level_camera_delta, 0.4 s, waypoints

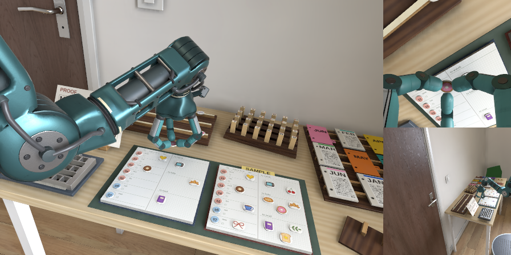R -16 366 521, 0 100 1, 24 1 -97, 17, tips 0 -17 136, 14 8 136, -14 8 136. Base. Camera 410, 4 51 86, 100 -8 0

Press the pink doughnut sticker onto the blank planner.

R519514417499496500485t500504497i494497497m506497496 B500500500
